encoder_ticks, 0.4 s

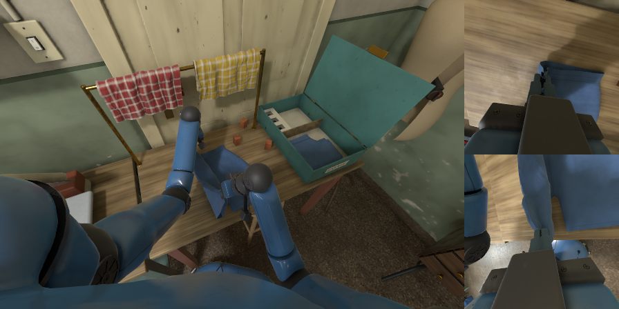R joints -39 9 127 18 -110 15, 378 101 182, 14 47 -87, 58 -75 -32, 3. L joints 7 30 84 -10 -109 27, 609 315 108, 7 18 -98, 61 -79 -10, 8. Torso joints 663. Base. Head 12 53. Camera 104 14 782, 59 12 -79, 20 -98 0
1610,2151,3490,2249,794,2216,3,2123,2388,3007,1930,810,2353,8,663,0,0,2048,2180,2647

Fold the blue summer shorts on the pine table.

1577,2143,3499,2230,801,2243,0,2137,2368,3042,1931,798,2332,7,663,14,-11,2050,2180,2646
